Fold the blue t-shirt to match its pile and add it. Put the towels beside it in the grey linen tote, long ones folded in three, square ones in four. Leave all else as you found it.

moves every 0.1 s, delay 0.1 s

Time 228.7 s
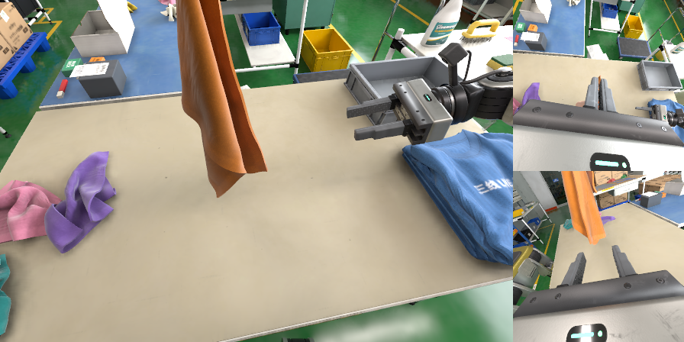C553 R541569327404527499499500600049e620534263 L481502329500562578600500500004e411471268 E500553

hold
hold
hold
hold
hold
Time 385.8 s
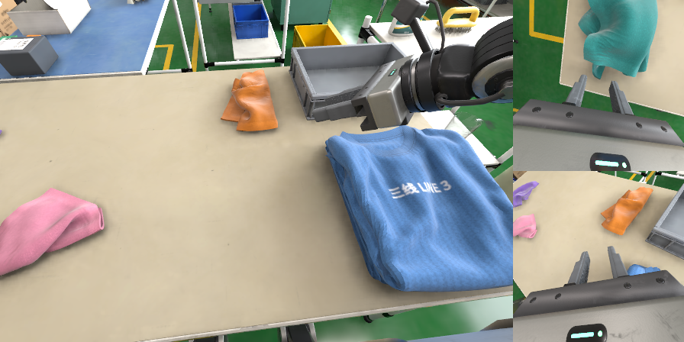C553 R526560327438562547561501580034e623527264 L297595237478595523597520512042e375534196 E494553

L499500500
hold
hold
L499507503
L498514506
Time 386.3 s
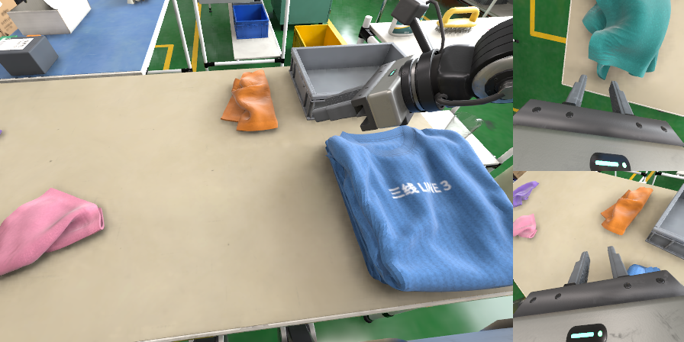C553 R526560327438562547561501580034e623527264 L296596238478595523597520512042e374534197 E494553

L497518507
L497516507
L498511504
L499506502
L500505501
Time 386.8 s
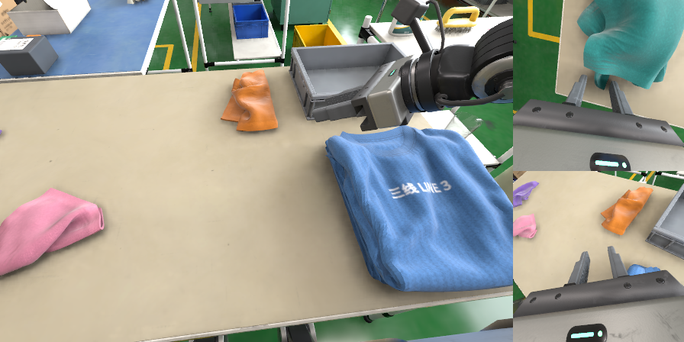C553 R526560327438562547561501580034e623527264 L295603240478595523597520512042e373534202 E494553

L500504501
L500503500
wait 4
L501501500
hold
hold
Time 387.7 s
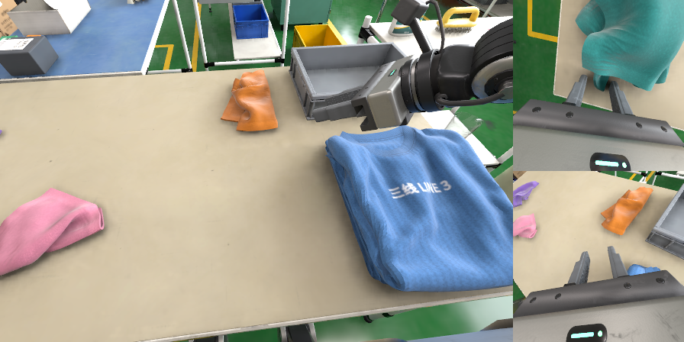C553 R526560327438562547561501580034e623527264 L295604241477595523597520512042e373535203 E494553

hold
L500502500
L500502500500501500491
hold
L500502500500500500500
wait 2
L500502500500500500491
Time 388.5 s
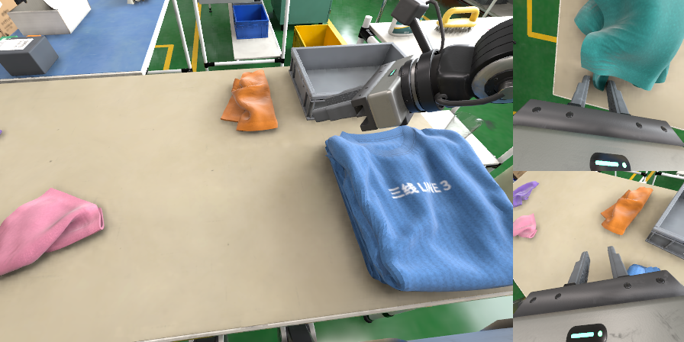C553 R526560327438562547561501580034e623527264 L295604241478595523597520511033e372535203 E494553

hold
hold
L499501500500500500490
L499502500
hold
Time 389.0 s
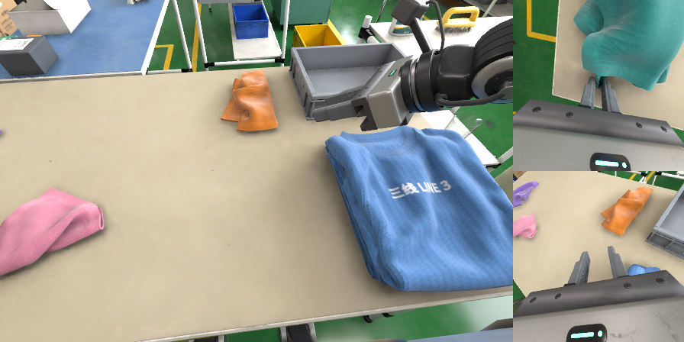C553 R526560327438562547561501580034e623527264 L295605240478595523597520511014e372535203 E494553

hold
hold
L500501501500500500493
L500501501500500500493
hold
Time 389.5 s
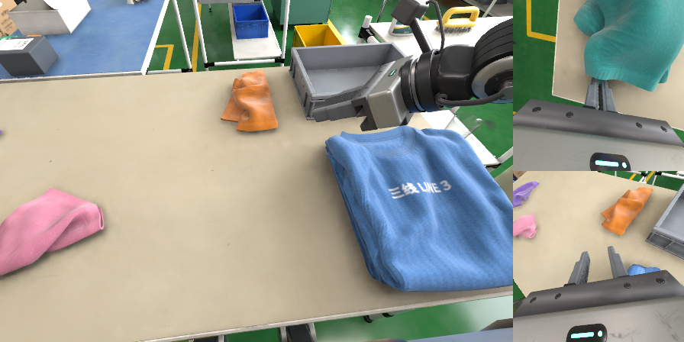C553 R526560327438562547561501580034e623527264 L295605241478595523597520511004e372535203 E494553

L500501500
Le500504500
hold
hold
hold
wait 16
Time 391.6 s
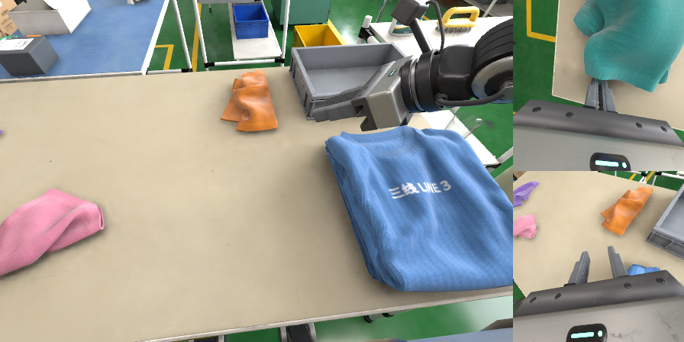C553 R526560327438562547561501580034e623527264 L295605241478595523597520511004e373536203 E494553

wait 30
L501490499
L502479498
L503473498
L503473499
L505471502499502502500
